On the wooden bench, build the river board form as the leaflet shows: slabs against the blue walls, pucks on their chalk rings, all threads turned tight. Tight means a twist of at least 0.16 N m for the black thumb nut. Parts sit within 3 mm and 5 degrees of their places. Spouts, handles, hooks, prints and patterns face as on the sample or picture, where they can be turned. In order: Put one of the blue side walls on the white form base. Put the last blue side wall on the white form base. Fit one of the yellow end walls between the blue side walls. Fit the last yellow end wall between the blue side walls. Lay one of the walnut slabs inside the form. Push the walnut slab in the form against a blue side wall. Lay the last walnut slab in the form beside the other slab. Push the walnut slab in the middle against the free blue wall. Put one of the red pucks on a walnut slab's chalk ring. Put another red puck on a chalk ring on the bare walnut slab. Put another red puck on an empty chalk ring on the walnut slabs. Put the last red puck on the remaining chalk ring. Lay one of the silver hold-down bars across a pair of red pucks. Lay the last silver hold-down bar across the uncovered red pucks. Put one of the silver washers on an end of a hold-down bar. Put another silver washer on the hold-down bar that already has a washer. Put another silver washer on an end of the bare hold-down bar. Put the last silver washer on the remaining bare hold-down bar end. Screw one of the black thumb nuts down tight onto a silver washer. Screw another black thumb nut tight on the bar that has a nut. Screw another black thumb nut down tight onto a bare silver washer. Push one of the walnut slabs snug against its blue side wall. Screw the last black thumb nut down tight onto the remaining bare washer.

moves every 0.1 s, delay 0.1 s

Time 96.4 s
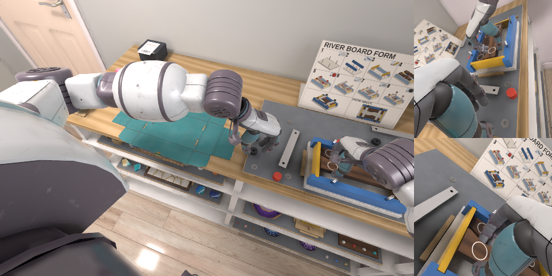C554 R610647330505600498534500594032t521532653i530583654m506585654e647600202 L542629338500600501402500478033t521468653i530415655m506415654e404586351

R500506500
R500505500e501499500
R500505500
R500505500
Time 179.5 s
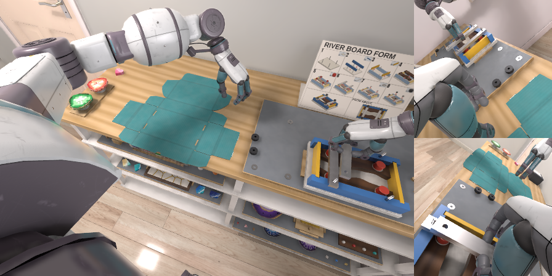C554 R619639337501600500409500541010t525536633i527577635m509556579e645599221 L526629396500600500416500554034t521469654i530415655m505415655e409572359

R547500473499497500500e510489480
R542500476499498500500e508490483
R533500481500498500500e506492488
R525499486500498499500
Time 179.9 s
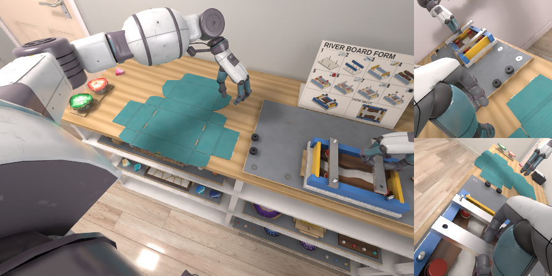C554 R639639327500600500407500537010t525536633i527577635m509556579e649595213 L526629396500600500416500554034t521469654i530415655m505415655e409572359

R514502492
R505505496
R501504499
hold
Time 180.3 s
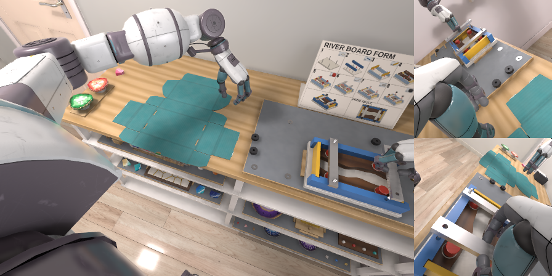C554 R646640323500600500407500536010t525536633i527577635m509556579e650593210 L526629396500600500416500554034t521469654i530415655m505415655e409573359

hold
hold
R500499500500500501500
R500500501500501503500
R500502501500501503500
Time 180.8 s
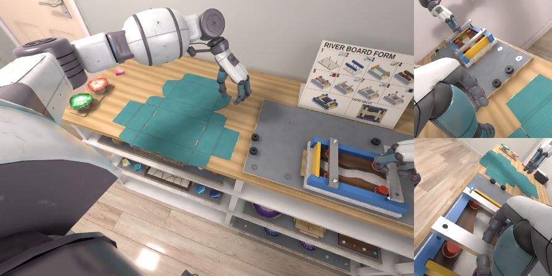C554 R646640323500600500407500536010t525536633i527577635m509556579e650593210 L526629396500600500416500554034t521469654i530415655m505415655e409572359

R499504500
R499505500
R500505500
R500506500
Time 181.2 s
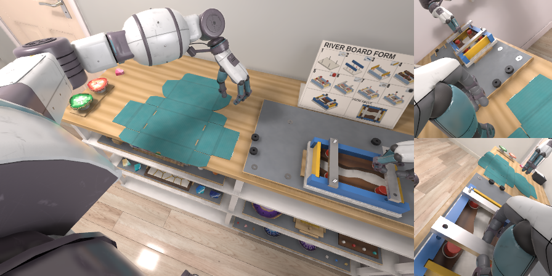C554 R646642323498600500407498536010t525536633i527577635m509556579e650594210 L526629396500600500416500554034t521469654i530415655m505415655e409573359

R500505500
R500506500
R500506500
R500506500
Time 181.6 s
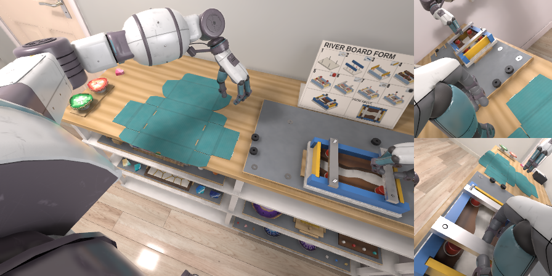C554 R646645323498600500407498536010t525536633i527577635m509556579e649595211 L526629396500600500416500554034t521469654i530415655m505415655e409572359

R499505500
R500505500
R500506500
R500506500
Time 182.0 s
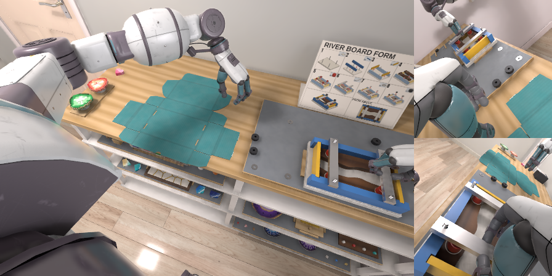C554 R646647323498600500407498536010t525536633i527577635m509556579e649596211 L526629396500600500416500554034t521469654i530415655m505415655e409572359

R499505500
hold
hold
hold
hold
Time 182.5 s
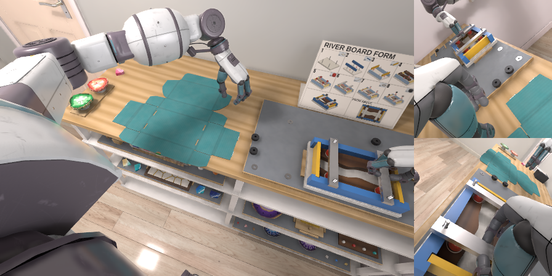C554 R646649323498600500407498536010t525536633i527577635m509556579e648597211 L526629396500600500416500554034t521469654i530415655m505415655e409573359

hold
hold
hold
hold
hold
R500501500
hold
hold
hold
hold
hold
hold
hold
hold
hold
hold
hold
Rt502511497i501488494
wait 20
R500500500t502509497i502490495
R500499500t501503499i501496498
R499498500t500499500i500501500
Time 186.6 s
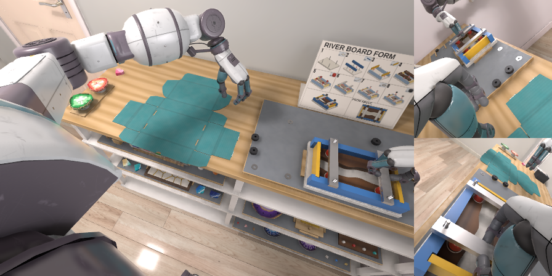C554 R646649323498600500407498536011t524535633i526577635m509556579e648597211 L526629396500600500416500554034t521469654i530415655m505415655e409572359

R499497500
R500493500t500499500i500501500
R500487501t500499500
R498480503500501500500t500497500i500502500
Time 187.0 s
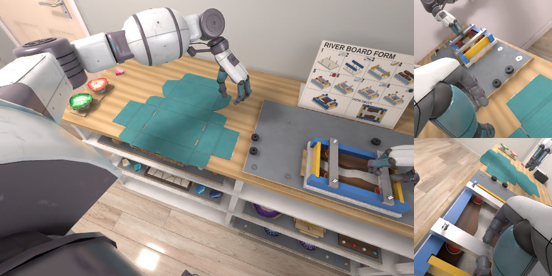C554 R646647323498600500407498536013t524534634i526579635m509556579e648596211 L526629396500600500416500554034t521469654i530415655m505415655e409572359

R494478507t500495500i499507500m500499506
R486483518500503500500t500497500m500500507
R478490529500506500500m500500507
R472496539499508500500m500500507e494504527
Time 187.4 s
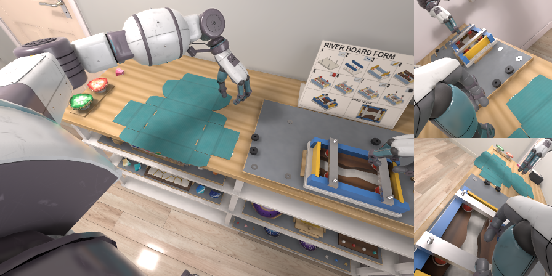C554 R642639328498600500408498539020t524530634i526585635m509555585e649595213 L526629397500600501416500554034t521469654i530415655m505415655e409573360

R469499543500508500500m500499506e492504531
R467500545500508499500m500499505 L500500500
R467500545501508499500m500500503
R466500545501509499500
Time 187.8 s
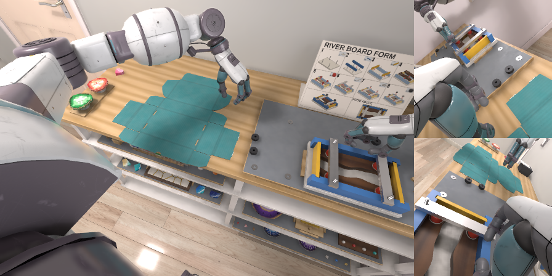C554 R629639345498600499413499549020t524530634i525586635m509554592e646596225 L526629396500600500416500554034t521469654i530415655m505415655e409572359

R466500545501509500500
R467500545500509500500
R467501545500508500500
R467506544501508499500
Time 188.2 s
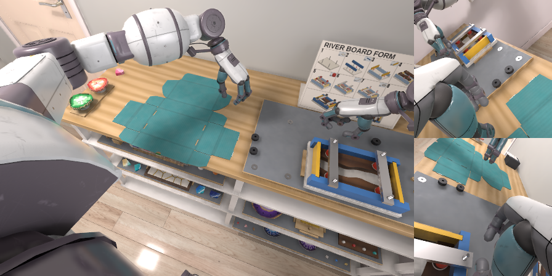C554 R616639363498600499420499560020t524530634i525586635m509554593e639599239 L526629396500600500416500554034t521469654i530415655m505415655e409572359

R468513543501508499500
R470522540501508499500e479506529
R472528538501508499500
R476533534501507499500
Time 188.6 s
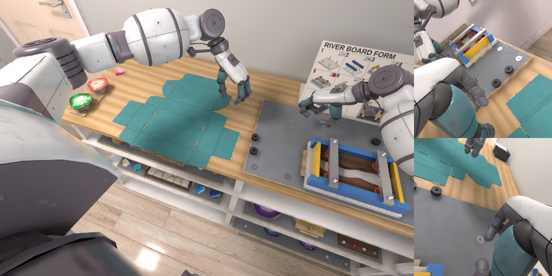C554 R603645380499600499427500568020t524530634i525586635m509554593e630600253 L526629396500600500416500554034t521469654i530415655m505415655e409572359

R478533530501506499500
R484527522501504499500
R488519515501503499500
R495510507
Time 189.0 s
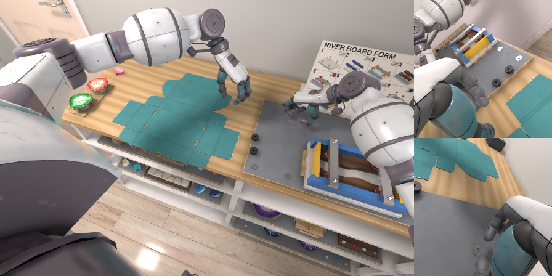C554 R595656390500600499432501573020t524530634i525586635m509554593e621603263 L526629396500600500416500554034t521469654i530415655m505415655e409572359

R499504502501501500500
hold
R500500500
hold
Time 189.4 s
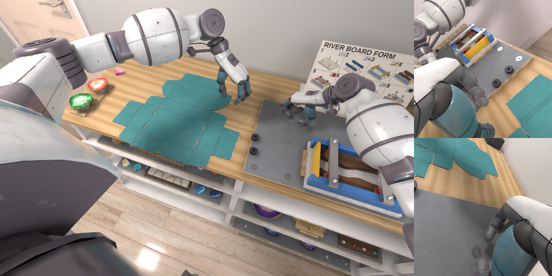C554 R594658392500600500433500574020t524530634i525586635m509554593e619604264 L526629396500600500416500554034t521469654i530415655m505415655e409572359

hold
R497506500t500502500i500499500
R495512500t500503499i500498499m500500499
R495515499t500502500i500499500m499500500
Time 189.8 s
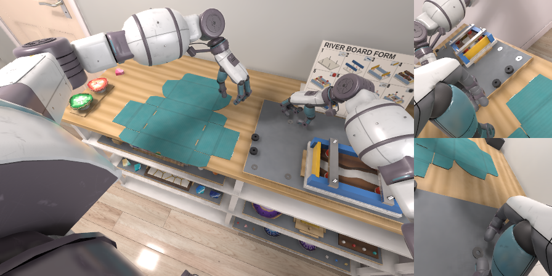C554 R593659392500600500433500574019t524531634i525585635m509554593e619605264 L526629396500600500416500554034t521469654i530415655m505415655e409572359

R498512500
R500507500m500500501
hold
hold
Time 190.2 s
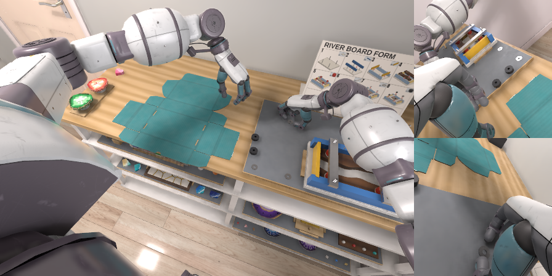C554 R592663392500600500433500574017t524532634i525585635m508554593e617606264 L526629396500600500416500554034t521469654i530415655m505415655e409572359

hold
Rt500503499i501497500
Rt500505499i501495500
Rt500504500
Rt500503500i500495500
Ri500496500
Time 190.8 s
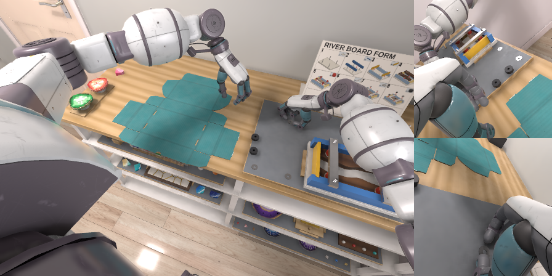C554 R592663392500600500433500574011t524536633i526580635m509554593e617606264 L526629396500600500416500554034t521469654i530415655m505415655e409573359

Ri500496500
Rt500502500i501496500
Rt500502500i501496500
Rt500503500i501496500
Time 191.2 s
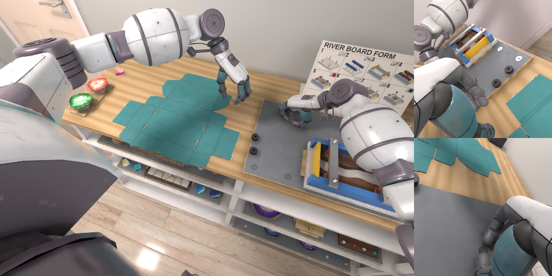C554 R593663392500600500433500574007t525538633i527576635m509554593e617606264 L526629396500600500416500554034t521469654i530415655m505415655e409573359

Rt500499500i499500500
Rt500501499i500499499m500500499
Rt500503498i500498498m500499496
R501501500t500503499i500498499
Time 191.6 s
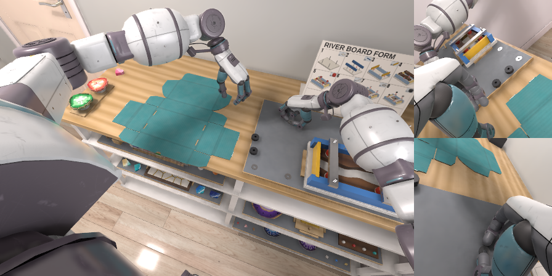C554 R593663392500600500433500574006t524538633i527575635m509554593e617606264 L526629396500600500416500554034t521469654i530415655m505415655e409573359

Ri500497499m500500496
R500502500t500503499m500500496
Rm500500496
Rm500500496
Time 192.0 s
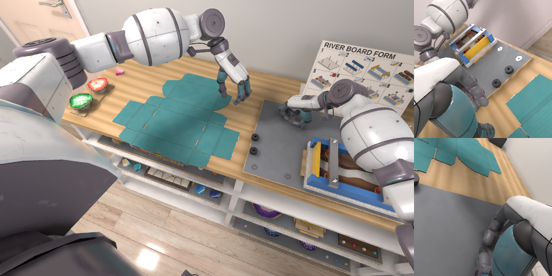C554 R593663392500600500433500574006t524539633i527575634m509554587e617606264 L526629396500600500416500554034t521469654i530415655m505415655e409572359

R500501500
Rm500500497
hold
Rm500501497
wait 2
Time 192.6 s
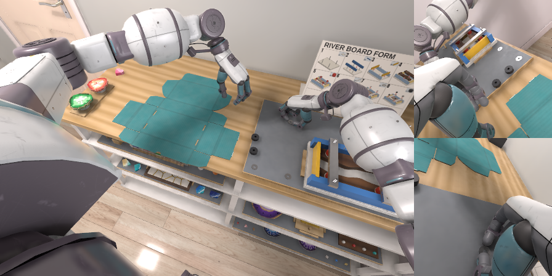C554 R593663392500600500433500574006t524539633i527575634m509555581e617606264 L526629396500600500416500554034t521469654i530415655m505415655e409573359

R500497500
R500492499
R502485497
R505479493
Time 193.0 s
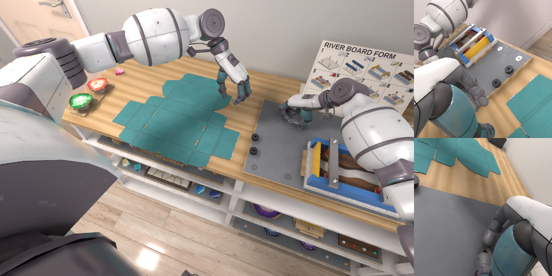C554 R593661391500600500433500574006t524539633i527575635m509555581e617606264 L526629396500600500416500554034t521469654i530415655m505415655e409572359

R511473482
R518469471
R525468462
R527468458
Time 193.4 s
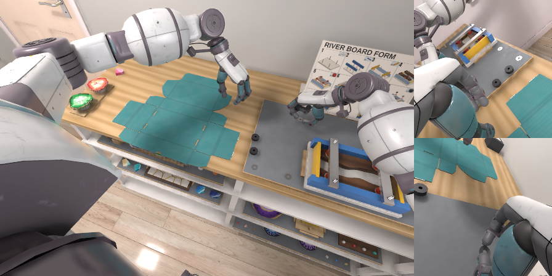C554 R598650383501600500433500574006t524539633i527575635m509555581e624605257 L526629396500600500416500554034t521469654i530415655m505415655e409572359

R528472456
R528477455
R527487456e524493459
R525495460499499500500
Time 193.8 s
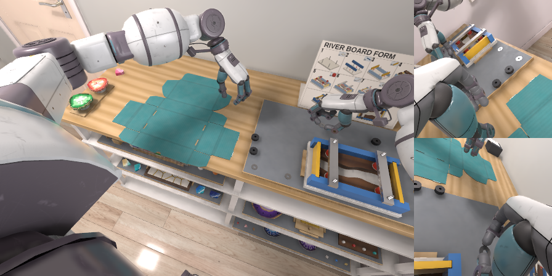C554 R609639366501600501433500574006t524539633i527575635m509555581e635603241 L526629396500600500416500554034t521469654i530415655m505415655e409572359

R520499469
R514501479
R507504489
R502507496
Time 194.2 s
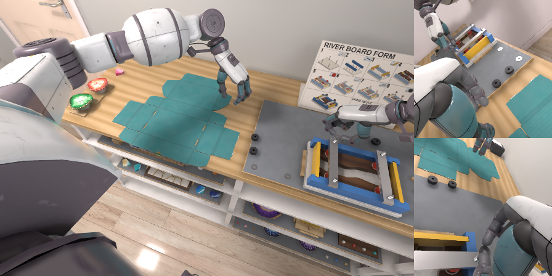C554 R617639355501600500432500574006t524539633i527575635m509555581e641601229 L526629396500600500416500554034t521469654i530415655m505415655e409573359

hold
hold
hold
hold
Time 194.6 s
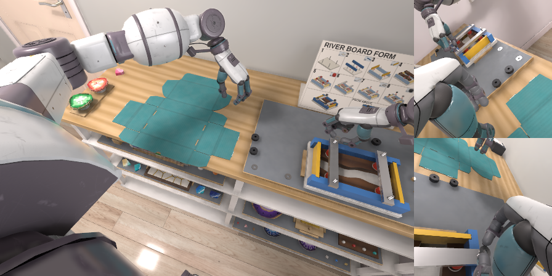C554 R617640354501600500432500573006t524539633i527575635m509555581e642602227 L526629396500600500416500554034t521469654i530415655m505415655e409572359

hold
R500501500
R500502500
R500503499
R500505499
R500506500
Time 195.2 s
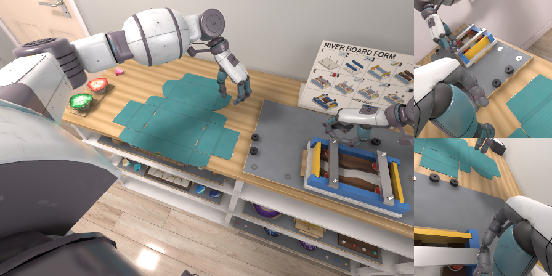C554 R617641354501600500432500573006t524539633i527575635m509555581e641602227 L526629396500600500416500554034t521469654i530415655m505415655e409572359

R500507500
R500507500t501503499
R500506500
R500506500
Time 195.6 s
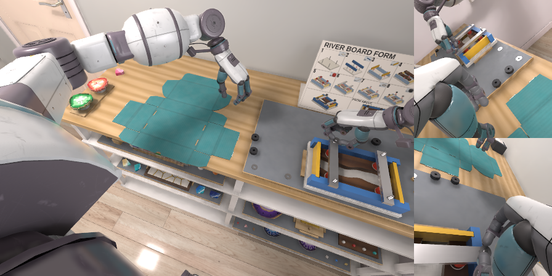C554 R617644354501600500432500573005t524539633i527574634m509555581e641603227 L526629396500600500416500554034t521469654i530415655m505415655e409572359

R500506500i500497499
R500506500
hold
hold
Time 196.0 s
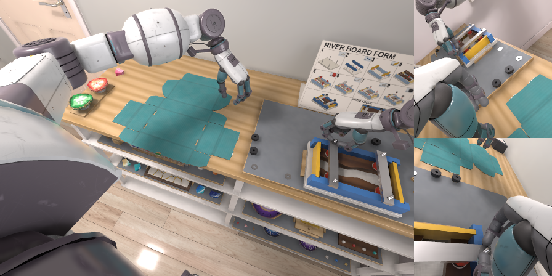C554 R617646354500600500432500573005t525539633i527574634m509555581e640604227 L526629396500600500416500554034t521469654i530415655m505415655e409572359

Ri500498500
Rt500501500i500499500
Rt500499500i500501500
hold
Rt500498500i500502500
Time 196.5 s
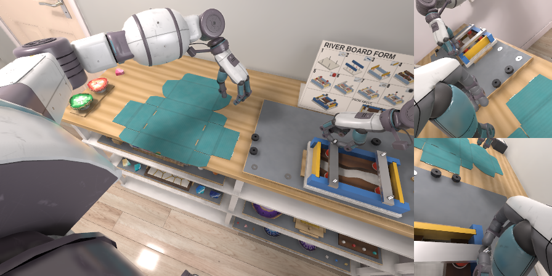C554 R617646354500600500432500573005t525539633i527574634m509555581e640604227 L526629396500600500416500554034t521469654i530415655m505415655e409573359

R500500500500499500500t500498500
R500494500t500495500i499504500
R500488500t500491500i498510500m500499504
R500482500t500493501m500500507
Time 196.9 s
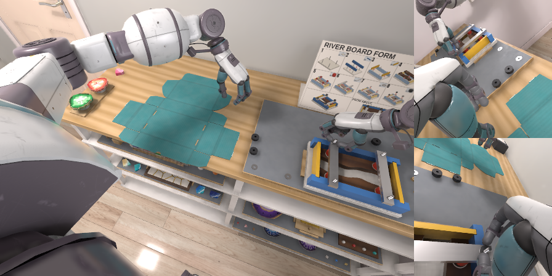C554 R617646354500600500432500573008t524537633i527576634m509555581e640603227 L526629396500600500416500554034t521469654i530415655m505415655e409573359

R498483499t500497501i499506501m500499509
R492488498m500500507
R483495496m500500505
R468500493
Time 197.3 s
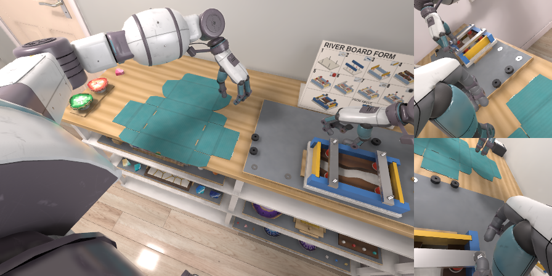C554 R616639354501600500432500573018t524531634i525585635m509554590e642602227 L526629396500600500416500554034t521469654i530415655m505415655e409572359

R455501490
R446501488m500500501
R443501487
R442504486500501501500
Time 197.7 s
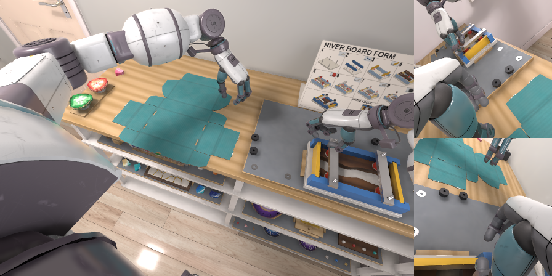C554 R600639350501600500432501573019t524531634i525585635m509554592e640605226 L526629396500600500416500554034t521469654i530415655m505415655e409573359

R443509486
R445512487
R445515487
R445518488
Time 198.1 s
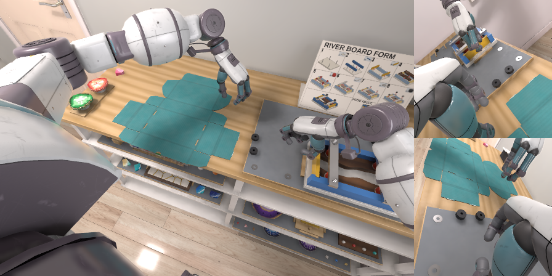C554 R577642344500600500432500574019t524531634i525585635m509554593e635611225 L526629396500600500416500554034t521469654i530415655m505415655e409573359

R448522488
R455525490
R465526492
R476523494
